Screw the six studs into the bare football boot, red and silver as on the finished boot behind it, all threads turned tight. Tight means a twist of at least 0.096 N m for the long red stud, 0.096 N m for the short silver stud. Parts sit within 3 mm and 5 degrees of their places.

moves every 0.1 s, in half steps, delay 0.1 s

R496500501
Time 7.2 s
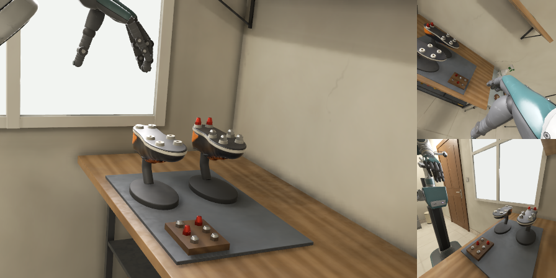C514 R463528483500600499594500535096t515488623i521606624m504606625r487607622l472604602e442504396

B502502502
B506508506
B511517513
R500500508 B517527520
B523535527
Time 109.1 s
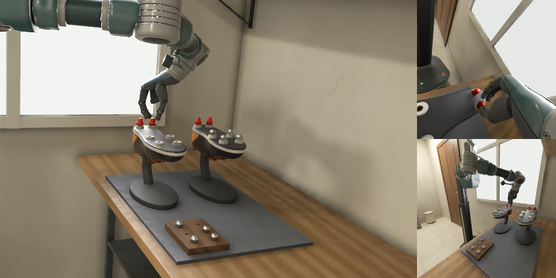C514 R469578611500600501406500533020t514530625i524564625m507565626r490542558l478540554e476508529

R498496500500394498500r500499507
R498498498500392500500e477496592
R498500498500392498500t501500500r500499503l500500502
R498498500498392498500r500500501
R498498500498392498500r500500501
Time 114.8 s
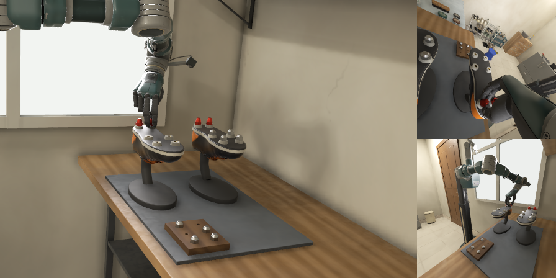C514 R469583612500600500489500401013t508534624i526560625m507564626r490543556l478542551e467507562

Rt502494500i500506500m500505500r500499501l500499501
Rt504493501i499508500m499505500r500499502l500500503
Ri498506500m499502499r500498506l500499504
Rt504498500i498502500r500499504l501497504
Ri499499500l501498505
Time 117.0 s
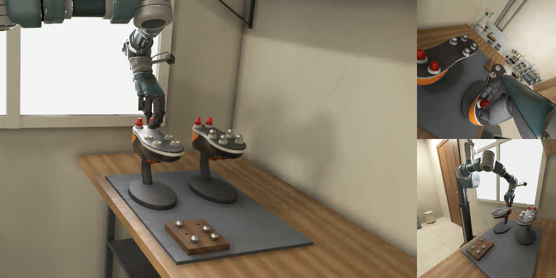C514 R469583611500600500556500417023t515528625i524566626m506566626r490540566l478539560e468502560

R496500499500490500500
R496500501500496500500
hold
hold
R496498499t500507500i500493500m500494500e498496502
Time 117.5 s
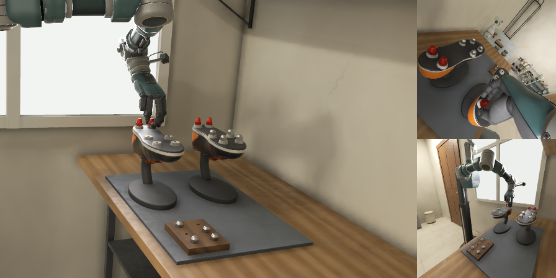C514 R469583612499600500565500424023t515528625i524566626m506566626r490540566l478539560e468501559

Re498496502
R496498499t500506499i500493499m500494499
R496500499t500502499i500496499m500499499
R496500499500502498500t501513496i499491497m499494497r500500498l501500499
R496498501500504498500t502525491i497487495m499490495r500500497l501500497
R496498501500508500500t504532486i496483493m499486494
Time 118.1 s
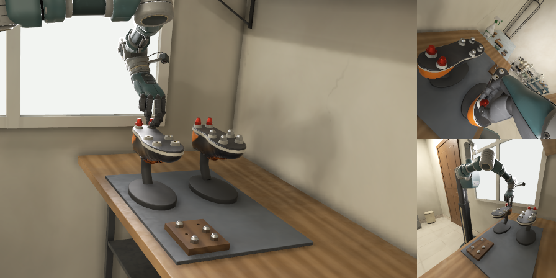C514 R469583611500600500564500423013t515532625i525560626m506560625r490540566l479539559e468500559

R498498500500512500500i496483493r500500497l501500497
R498498500500524500500r500500497
R496498501500538500500t504523491i498486495m500490496r500500497l500500498
R496498499502550500500t505521492i498487496r500500497l500500498
R496498499502556500500l500500498
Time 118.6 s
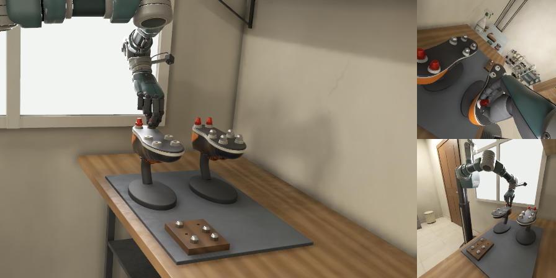C514 R469583611500600499549500413010t512535624i523560626m506561625r490540561l479539555e467502561

R496498499500554500500t508523491i498487495m500488494r500501497l500501498
R496498501500550500500t510526489i498487494m499487493l500501498
R496498501502542500500t512529488i497486494m499485492
R496498501502536502500t514530487m498483492r500501498l500501499
R496498499500532502500t516529487l500501499
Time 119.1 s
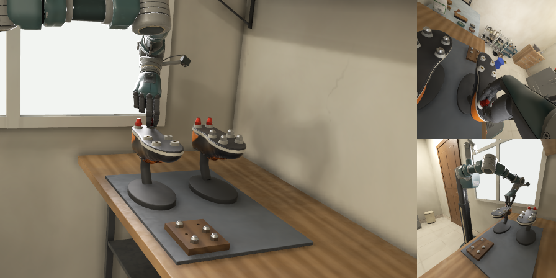C514 R469583612500600500506500400008t507536623i525556625m506562625r490541558l479540552e467506563

R496498499500528500500t518529487r499501499
R496498499502524500500
R498496498502520500500t520529487i496486494r500502499
R498496498500512500500
Rt521529487l500501500
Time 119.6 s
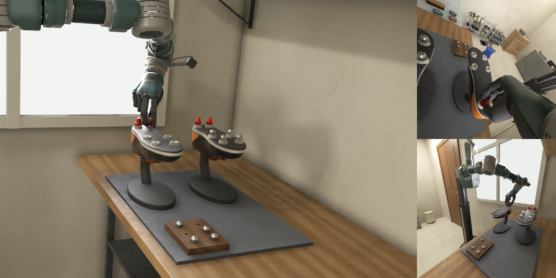C514 R468583612500600500483500401006t506537623i525556625m504560625r490542556l478541551e467508562

hold
Rt522529486i495485493
hold
Rt515523491i496488495m501488494
Rt506508498i499496498m501496498
Rt499500500i501500500m500501500
Rt500499500i500501500
Rt501498500i499502500m500502500
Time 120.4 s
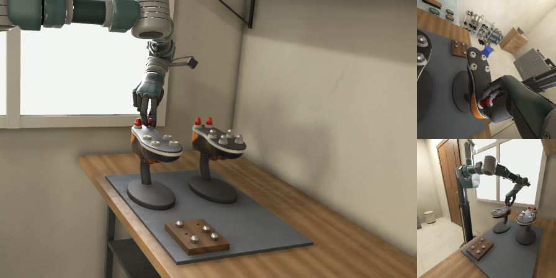C514 R469583612500600500482500402008t505536623i526557625m504561626r490543556l478542551e467508562

Rt502498500i499503500m500502500
Rt503494500i500506500m500506500r500499501l500499501
R496500501t507491501i500509500m501509500r500499502l500500503
Rt507493501i498508500m502505500r500498506l500499504
Rt506497501i498504500m502500500r500499504l501498506
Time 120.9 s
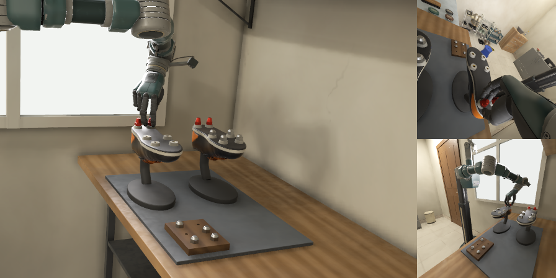C514 R469583611500600500481500402021t508529623i526564625m504568626r490542557l478542552e467508562

Rr500499506l501498503
Ri500499500r500499505l500500502
Rt501500500l500500502
hold
Rr500500501l501499502
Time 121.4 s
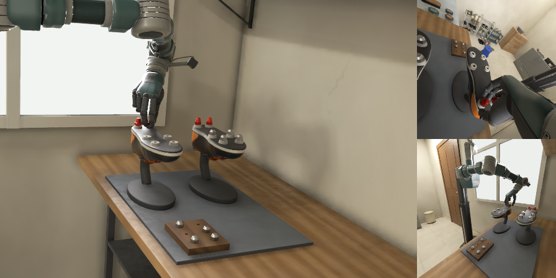C514 R468583612500600500481500402026t514526624i524567625m506568626r490540565l478540558e467508562

Rt500502500i500499500m500498500
Rt501504499i499499500m500497499
R498498498500496500500t500501500i500499500m500499499
R498498498500490500500t500504499i500498500m500498499
R498498498500484500500t500499500i500499500m500501500
R496500499500472500500t500502500i500499500m500498500
R496500499500458500500t500498501i500501500m500501501e497484505
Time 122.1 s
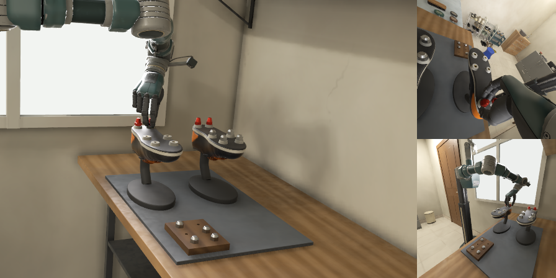C514 R469583611499600500488500401020t515530623i524565625m506565625r490540566l479539560e467508562

R496498499502442498500
R496496499502432498500
R496498499500436500500
R498500500498448500500
R498498500500460500500
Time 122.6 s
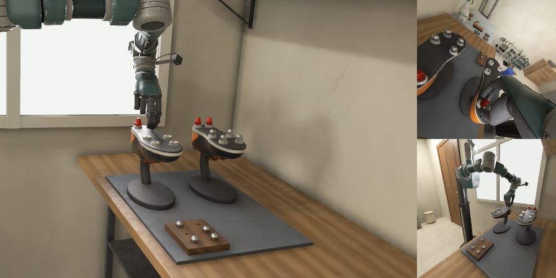C514 R468583611499600500537501407023t515528624i524566625m506566625r490540566l479539560e467503561

R498498500500468500500
R498498498500478500500
R498500500500486498500
R496498501500492498500
hold
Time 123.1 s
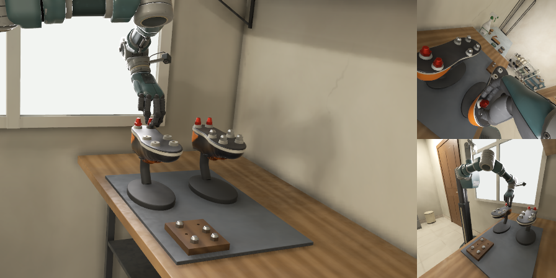C514 R468583611499600500560500420023t515528624i524566625m506566625r490540566l479539560e468501559

hold
hold
R496500499500496500500t500505500i500496500m500495500
R493500497500494500500
R493500497t500505500i500496500m500494500
Rt500505500i500496500m500494500
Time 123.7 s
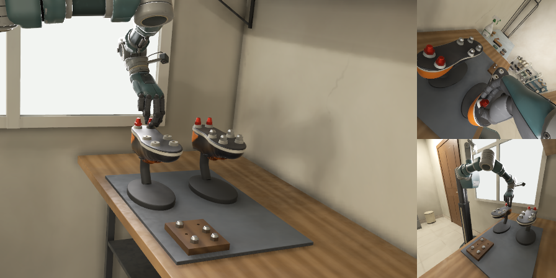C514 R468583611500600500563500422017t515531624i524563625m506562626r490540566l479539560e468500559

Rt500500499i499500500m500494500
R496500499500502500500t500501499i500499499m500499499
R496500501500506500500t501514496i499494498m500494497r500500499l500500499
R496498501500514500500t503526490i498488496m500490494r500500497l500500497
R496498501500526500500l501500497
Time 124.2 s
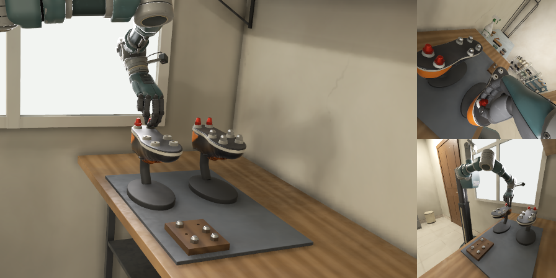C514 R468583611500600500562500422012t515533624i524561625m506558626r490540566l479539559e468501559

R498498500500538500500m499488494r500500497
R498498500502548500500t504524491i498489496m499486493r500500497l501501498
R498498498502556500500i498489496l500500498
R496498499500554500500t508527489i498488496m499484492r500500497l500500498
R496498501500550500500t510531486i498487495m498482490r499500497l500500498
